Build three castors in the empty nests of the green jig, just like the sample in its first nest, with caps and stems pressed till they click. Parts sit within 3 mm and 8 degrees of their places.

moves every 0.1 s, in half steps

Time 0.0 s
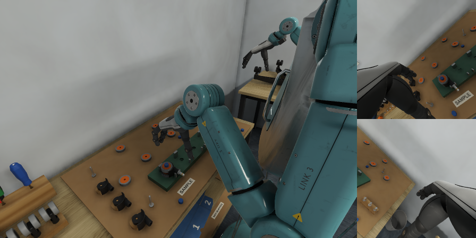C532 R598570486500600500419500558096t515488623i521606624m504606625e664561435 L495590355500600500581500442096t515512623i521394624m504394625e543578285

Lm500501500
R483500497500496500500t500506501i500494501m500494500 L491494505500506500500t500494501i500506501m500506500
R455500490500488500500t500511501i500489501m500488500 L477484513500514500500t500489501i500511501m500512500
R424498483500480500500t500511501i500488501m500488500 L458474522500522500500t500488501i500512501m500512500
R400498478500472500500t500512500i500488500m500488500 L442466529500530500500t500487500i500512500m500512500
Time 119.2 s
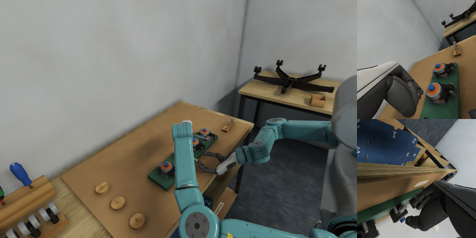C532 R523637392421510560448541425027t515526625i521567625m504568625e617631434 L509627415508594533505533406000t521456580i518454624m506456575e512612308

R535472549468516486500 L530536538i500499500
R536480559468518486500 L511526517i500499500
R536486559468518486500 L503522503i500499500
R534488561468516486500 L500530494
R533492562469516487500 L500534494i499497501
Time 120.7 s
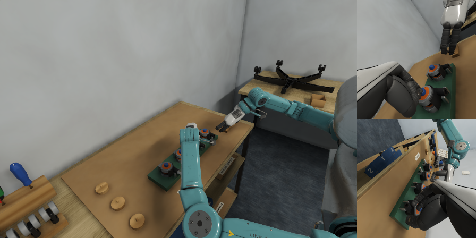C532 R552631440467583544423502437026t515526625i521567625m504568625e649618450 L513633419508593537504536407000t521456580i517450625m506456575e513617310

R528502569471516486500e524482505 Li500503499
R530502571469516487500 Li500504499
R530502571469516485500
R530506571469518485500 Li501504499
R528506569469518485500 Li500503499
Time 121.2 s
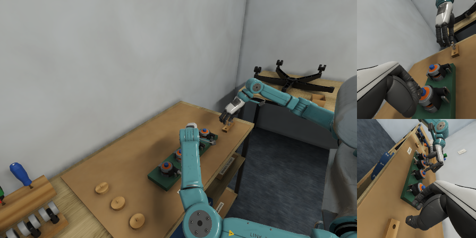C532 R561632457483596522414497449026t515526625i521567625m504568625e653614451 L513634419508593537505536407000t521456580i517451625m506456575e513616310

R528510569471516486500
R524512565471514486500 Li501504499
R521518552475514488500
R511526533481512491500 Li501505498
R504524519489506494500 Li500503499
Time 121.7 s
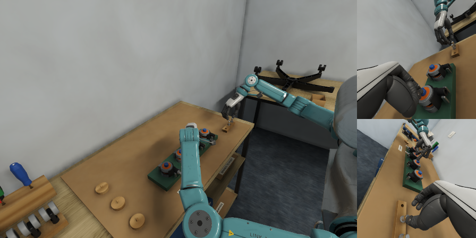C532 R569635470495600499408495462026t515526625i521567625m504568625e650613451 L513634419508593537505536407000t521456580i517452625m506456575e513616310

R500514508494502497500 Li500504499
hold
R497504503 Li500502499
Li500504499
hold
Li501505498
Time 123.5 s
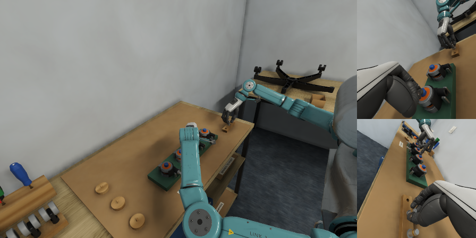C532 R569643471497600498407496463010t515534625i521559626m504560625e650616451 L513633419508593536505535407000t521456580i517453624m506456575e513616310

Rt500505500i500494500m500495500 L497528500
Rt500505500i500494500m500495500
Rt500501500i500499500m500495500 Li500503499
hold
Rt500507498i500495498m500499499
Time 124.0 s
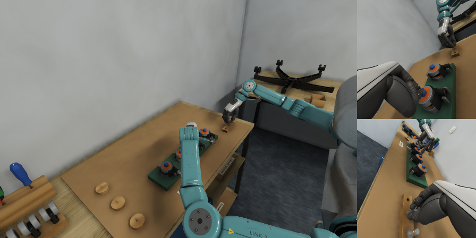C532 R569643471497600498407496463005t515536625i521556626m504554626e650616451 L513633419508593535505535406000t521456580i517453624m506456575e514616311

Rt500509497i500493498 Li500503499
hold
Rm500497499 Li500502499
R497498503m500496498
R497480503t501507498 Li500501499
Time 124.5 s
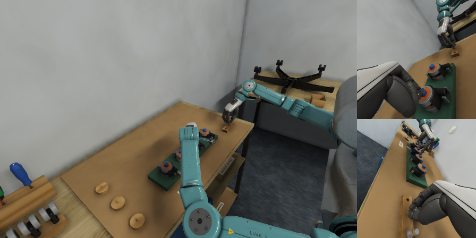C532 R569643471497600498407496463002t515538624i522554626m504555626e650616451 L513634419508593535505535406000t521456580i518454624m506456575e513616311

R496462498501500501500 L499526499i500501500
R492458486511494506500
R490466471522488509500
R485478460529484511500e524494502 Li500501500
R481488453531484513500
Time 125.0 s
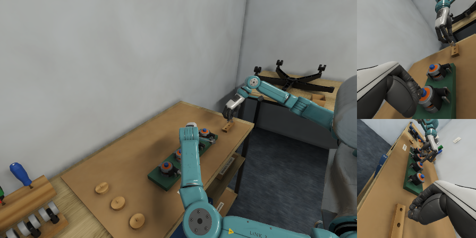C532 R566633464489598514411497454002t515538625i522554626m503555625e652614451 L513633419508593535505535406000t521456580i517453624m506456575e513616311

R478492450532484514500 Li500501499
R478496450532484514500 Li500501499
R478498450531482513500 Li500502499
R479502448529482514500 Li499498501
R478502447529482514500
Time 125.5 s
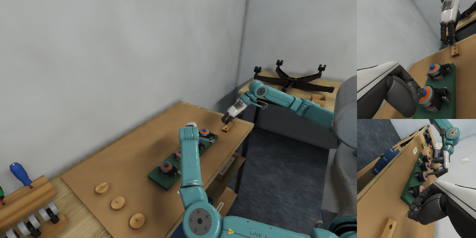C532 R560632451473588539420501441002t515538625i522554626m503555625e656615451 L513633419508593535505535406000t521456580i517451625m506456575e513616311

R478504450532484514500 Li500501500
R476504451532484514500 Li500503499
R476506451529482514500
R478508450529482514500
R478510450532484514500 Li500502499
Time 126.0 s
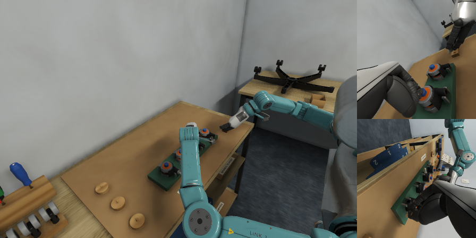C532 R554632438455569556429510431002t515538625i522554626m503555625e654618450 L513633419508593535505535406000t521456580i517452624m506456575e513616310

R476510451532484514500
R475510452532482514500
R476514451531482513500
R478516452531484513500 Li500501500
R476516454532484514500e478522491
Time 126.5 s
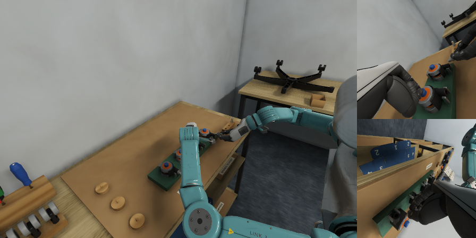C532 R547634425439544565438523425002t515538625i522554626m503555625e649624448 L513633419508593535505535406000t521456580i517452625m506456575e513616311

R475518455532484514500e478522491 Li500502499
R473520456532482514500
R475524458532482514500
R475528461532484514500 Li500501500
R473532465531484513500 Li500500501
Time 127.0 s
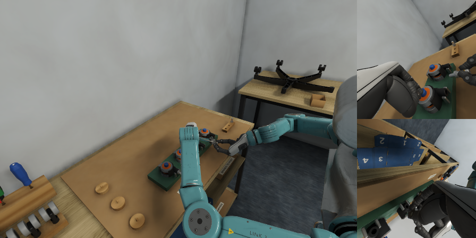C532 R540638414425516564445538426002t515538625i522554626m503555625e644632445 L513633419508593535505535406000t521456580i517452625m506456575e513616311

R474540475531484513500 Li500501500
R479542486528486512500 Li500503499
R483532499518490508500
R483516508508494503500
R488506508
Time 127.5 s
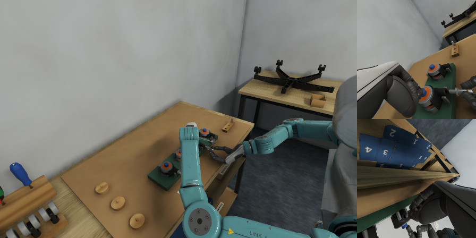C532 R535644412418499558449547428002t515538625i522554626m503555625e644638442 L513633419508593535505535406000t521456580i517453624m506456575e513616311

hold
hold
Rt502508498i499495498
Rm501496498
hold
R499500501 Li500501500
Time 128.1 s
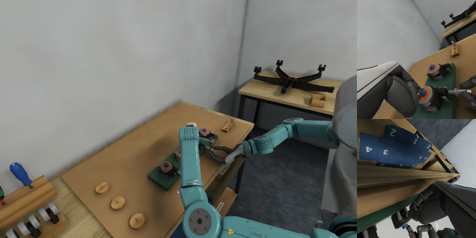C532 R535644412418499558449547428001t516538625i521554626m504555625e644637442 L513633419508593535505535406000t521456580i517453624m506456575e513616311

hold
Rt500509497i499494498
hold
hold
Li500499500
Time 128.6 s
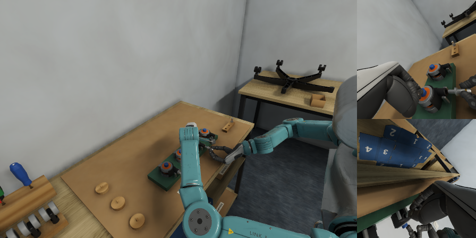C532 R535644412418499558449547428001t516538625i521554626m504555625e643637442 L513633419508593535505535406000t521456580i517453624m506456575e513616311

R496504504
R494504505
R491504508 Li499500500
R490502510 Li499500500
R488502508
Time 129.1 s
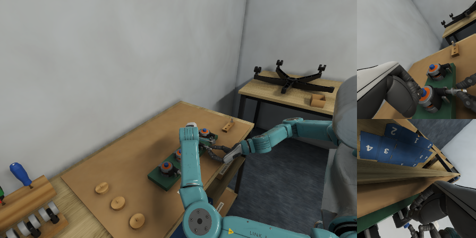C532 R534644413418499558449547428001t516538625i521554626m504555625e643637442 L513633419508593535505535406000t521456580i517453624m506456575e513616311

R490502507 Li500498501
hold
hold
hold
hold
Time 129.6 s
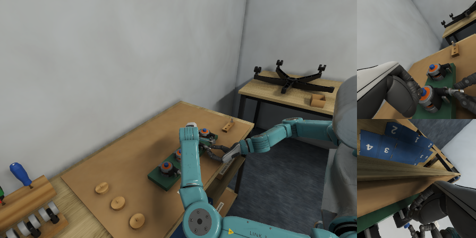C532 R533644414418500558449547428001t516538625i521554626m504555625e642637442 L513633419508593535505535406000t521456580i517451625m506456575e513616310

R491502508
R485502516 Li500501499
R481502520
R478504520 Li500502499
R476504525 Li499497501
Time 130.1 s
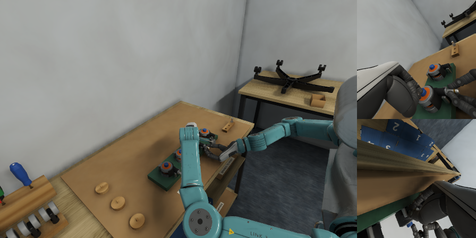C532 R530644416418499557449546427001t516538625i521553625m504554625e641636442 L513633419508593535505535406000t521456580i517450625m506456575e513616310

R476504525 Li500503499
R484502523m500498500
hold
Li500505499
hold
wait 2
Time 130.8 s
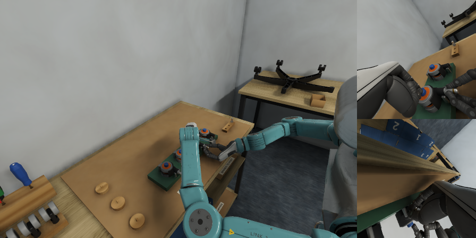C532 R529644416418500557450546427000t517538625i521553625m504554624e641635442 L513633419507593535505535406000t521456580i517450625m506456575e513616310

R487502518t500505499i500498499m500499500 Li501505498
R489502515t500499500i500499500m500499500
R492502512i500501500m500501500 Li501505498
R494502508500500500500t500498500i500502500m500502500 L499524501i500503499
R497502506t500497500i500503500m500503501 L500506500
R504502499t500496500i500503500m500504501 L503486503i500503499
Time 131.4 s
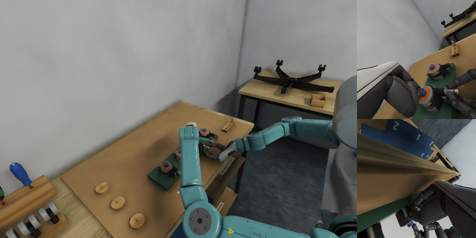C532 R529644416418500557450546427004t517536625i521555625m504555623e641636442 L513633419508594534505534406000t521456580i517452625m506456575e513615311

R526498481t499491500i500511500m500511502 L517466525i500504499
R548490464499502499500t499491500i500514500m500515501 L539454551i500501500
R548472472488504492500i500510500m500509501 L555472572i500499501
R536460494476510486500t499497500i500504500m500502500 L558496580i500498501e542478572
R532464520471512483500 L548520570
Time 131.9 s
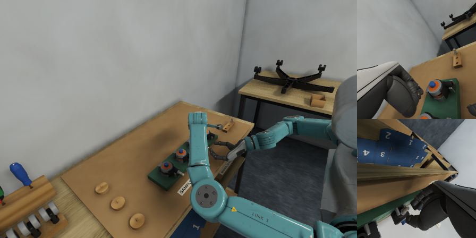C532 R538640412420509559449543425027t516526625i521568625m504569625e643634444 L523627433508594533505533406000t521456580i518454624m506456575e520609325

R532474538470512482500i500499500 L536536551
R532482552468514480500 L520534528
R530488556470514479500 L508524509
R528490556471514480500 L500524497
R528490556470512482500 L500532494
